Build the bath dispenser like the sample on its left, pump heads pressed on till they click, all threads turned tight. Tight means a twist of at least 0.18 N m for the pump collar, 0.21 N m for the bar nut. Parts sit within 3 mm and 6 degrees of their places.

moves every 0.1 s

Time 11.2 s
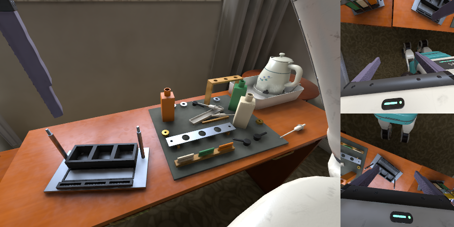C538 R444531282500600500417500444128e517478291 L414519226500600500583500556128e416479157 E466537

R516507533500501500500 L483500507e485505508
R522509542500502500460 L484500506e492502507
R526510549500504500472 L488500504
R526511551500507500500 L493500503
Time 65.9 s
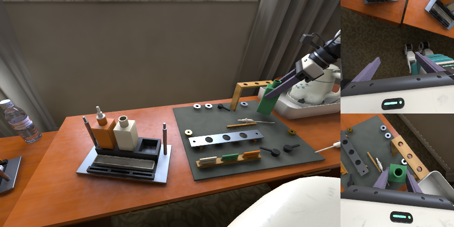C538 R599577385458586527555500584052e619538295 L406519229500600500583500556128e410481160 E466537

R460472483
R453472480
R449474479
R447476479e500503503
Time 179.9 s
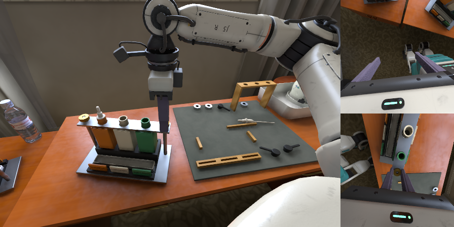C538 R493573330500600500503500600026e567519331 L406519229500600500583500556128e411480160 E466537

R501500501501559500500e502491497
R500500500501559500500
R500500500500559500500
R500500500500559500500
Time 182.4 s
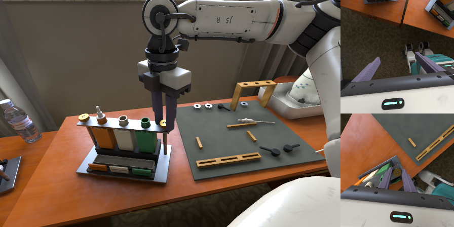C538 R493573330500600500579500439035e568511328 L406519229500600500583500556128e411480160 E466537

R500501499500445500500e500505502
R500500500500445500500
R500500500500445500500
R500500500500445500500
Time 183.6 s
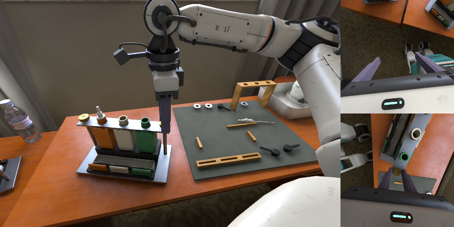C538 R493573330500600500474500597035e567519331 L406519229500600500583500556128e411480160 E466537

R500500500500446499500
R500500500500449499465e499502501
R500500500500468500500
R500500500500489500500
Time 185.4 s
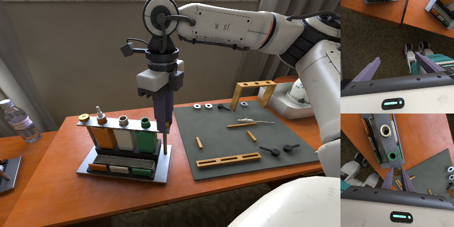C538 R494573329500600500559500581026e568517330 L406519229500600500583500556128e411480160 E466537

R500500501501553500500
R500500501501540500500e502492497
R500500501501527500500
R500500501501521500500
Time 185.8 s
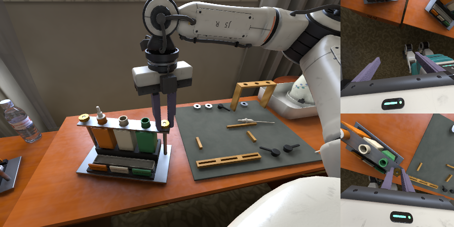C538 R493573329500600500594500534026e568514329 L406519229500600500583500556128e411480160 E466537

R500500500500496500500
hold
hold
hold
hold
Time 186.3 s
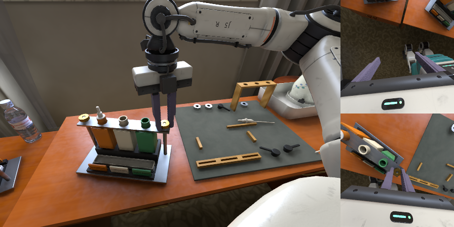C538 R493573329500600500593500536026e568515329 L406519229500600500583500556128e411480160 E466537

R500500500500522500500
R500500500500545500500
R500500500500556500500e501490496
R500500500500557500500
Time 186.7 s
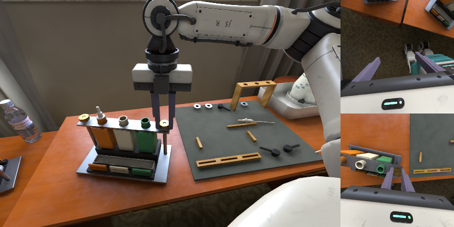C538 R493573329500600500600500495026e568512328 L406519229500600500583500556128e411480160 E466537

R500500500500557500500
R500500500500558500500
R500500500500559500500
R500500500500554500508e500491496
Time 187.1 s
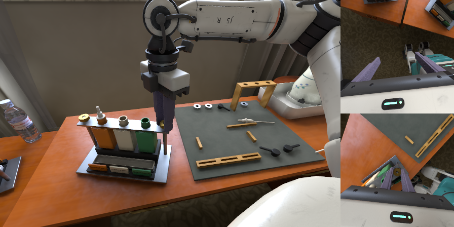C538 R493573329500600500563500422027e568510327 L406519229500600500583500556128e411480160 E466537

R501500500500534500500
hold
R500500500499503500500
hold
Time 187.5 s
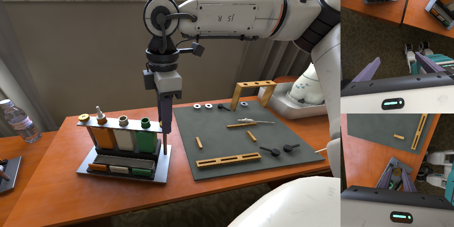C538 R493573329500600500527500404035e569508326 L406519229500600500583500556128e411480160 E466537

hold
hold
hold
R500491500
R501482501
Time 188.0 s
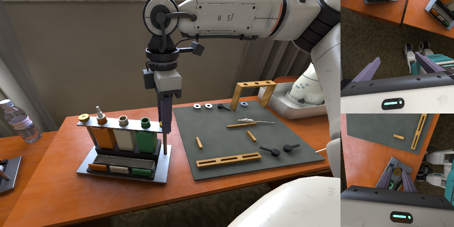C538 R493573329500600499527499404035e569508326 L406519229500600500583500556128e411480160 E466537

R506475505
R514474511
R526474522
R537476532500500500495
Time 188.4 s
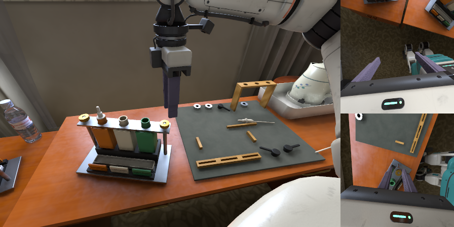C538 R500561335499600499527500404035e573506324 L406519229500600500583500556128e411480160 E466537

R544480538500501499500
R547484540e522506493
R548488540498503497500e516501493
R549490539496506495500e507496495
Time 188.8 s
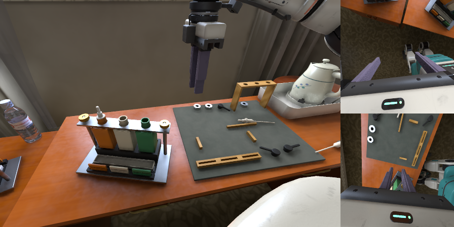C538 R517553350500600498526498403030e583509321 L406519229500600500583500556128e411480160 E466537

R551494539495507493500e501497498
R553498537495507493500e498500501
R554503535495508492500e495498501
R554509533495508492500e492495501
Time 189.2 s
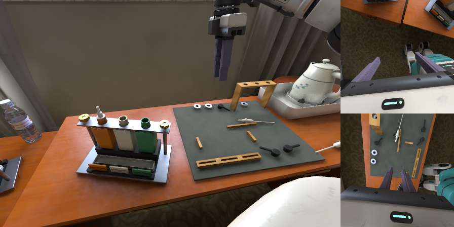C538 R542552368508599488513487402030e582508321 L406519229500600500583500556128e411480159 E466537

R551521527496508492500e495502504
R546534520497507492500e502514506
R539547511498505494500
R530554503499502496500
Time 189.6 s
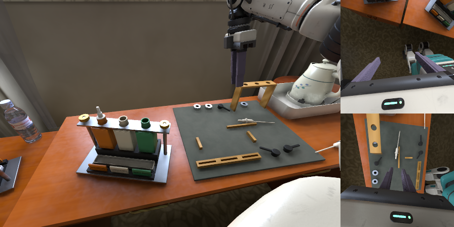C538 R562566376516597480501480402030e583513323 L406519229500600500583500556128e411480159 E466537

R522555497
R515551494
R509540494
R505526495
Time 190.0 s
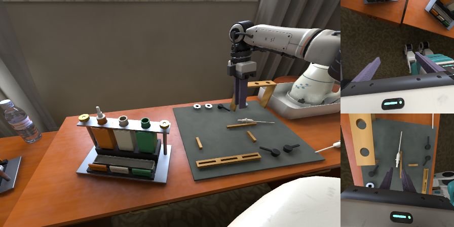C538 R569587374518596480501479402030e592522321 L406519229500600500583500556128e411480159 E466537

R502512497
R501504499
hold
hold
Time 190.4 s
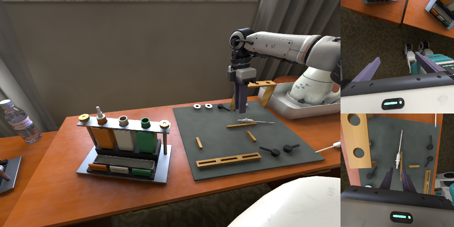C538 R570590373518596480501480402030e593524321 L406519229500600500583500556128e411480160 E466537

hold
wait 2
R501509498
R502519497
R504524496
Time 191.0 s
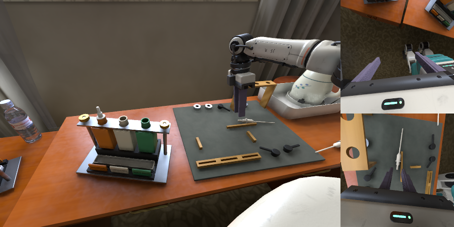C538 R570596373518596480501480402030e594525320 L406519229500600500583500556128e411480160 E466537

R504522496e506514499
R503517496e505512499
R502512497500500501500e504505498
R501506499e502501499
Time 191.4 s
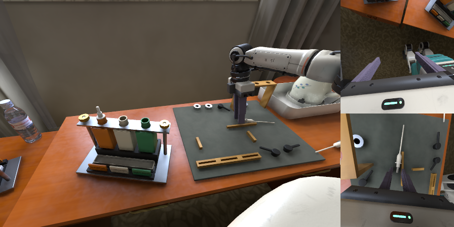C538 R572602371517596480501480402030e596529320 L406519229500600500583500556128e411480160 E466537

R501502499500500500470
hold
R500500500
hold
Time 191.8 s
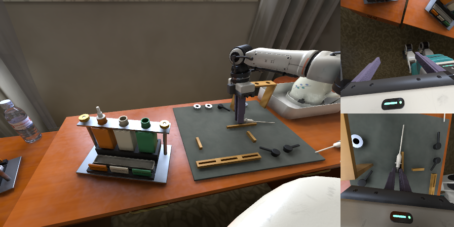C538 R572603371518596480501480402007e597530319 L406519229500600500583500556128e411480160 E466537

hold
hold
R500499500
R500492500
R499484501
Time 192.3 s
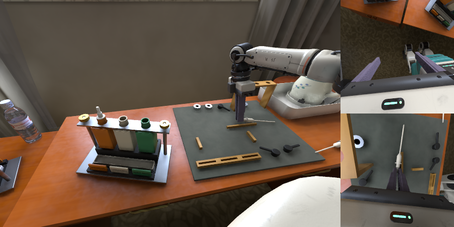C538 R572600371518596480501480402006e597529319 L406519229500600500583500556128e411480159 E466537

R496484502
R489489503
R475495507
R462498512
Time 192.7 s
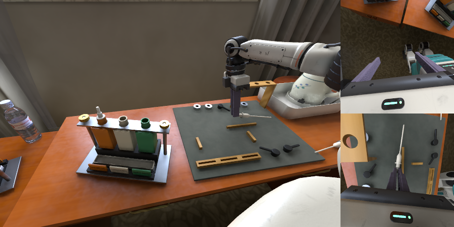C538 R564596374518596480501479402006e592527322 L406519229500600500583500556128e411480160 E466537

R450498515500499501500
R441494514499499503500
R438486511497499511500
R438476506495498520500
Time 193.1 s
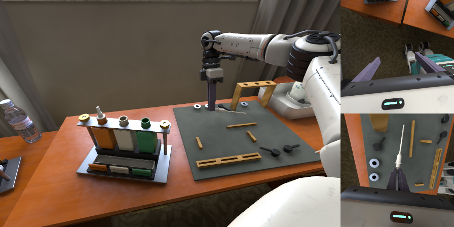C538 R539592379508597476505476403006e574524330 L406519229500600500583500556128e411480159 E466537

R443464498494497528500
R449454492493497532500
R455448486494497535500
R459445481495497535500
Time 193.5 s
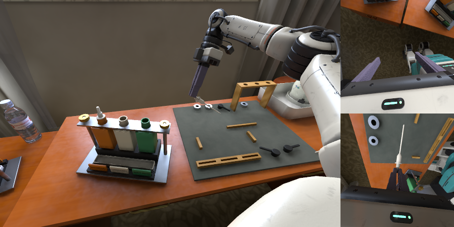C538 R517572374464587467522474406006e573524330 L406519229500600500583500556128e411480160 E466537

R461445476496498536500e529504491
R460446472497498536500e533507487
R459448470498499536500
R459451468499501535500
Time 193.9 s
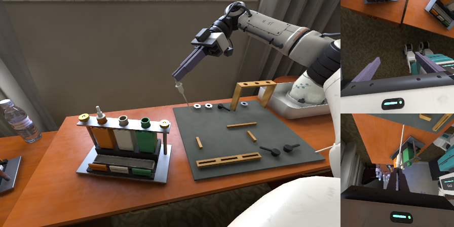C538 R501551364430561464534485407006e586526325 L406519229500600500583500556128e411480160 E466537

R459455466500502533500
R458457464501502529500
R457462464500502519500
R457467464500501509500
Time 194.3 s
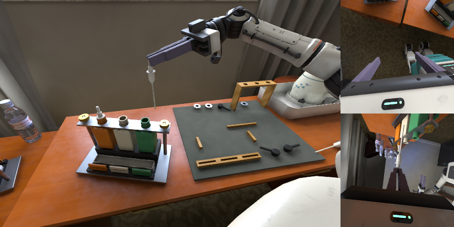C538 R481530347410527466535500406006e595532321 L406519229500600500583500556128e411480160 E466537

R457472465
R458476468500500501500e486485507
R465486475
R475497483
